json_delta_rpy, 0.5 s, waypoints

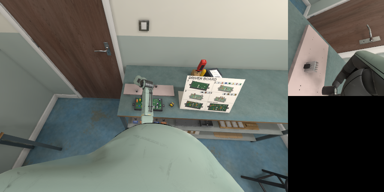R 736 188 76, 55 -17 -82, 35 94 4, 6, tips 19 39 149, 21 75 150, 8 53 77, -13 50 68. Base. Camera 99 17 899, 52 12 -84, 23 -97 0

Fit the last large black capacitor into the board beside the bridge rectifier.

{"arm": {"position": {"x": -111.4, "y": -54.8, "z": 25.7}, "rotation": {"roll": 0.9, "pitch": 0.1, "yaw": -1.3}, "grip": 0.00, "thumb": {"thumb_x": 1.1, "thumb_y": 9.6, "thumb_z": -2.8}, "index": {"index_x": 1.2, "index_y": -8.3, "index_z": -3.1}, "middle": {"middle_x": 0.0, "middle_y": 0.1, "middle_z": -0.4}, "ring": {"ring_x": 0.0, "ring_y": 2.0, "ring_z": -1.0}}}
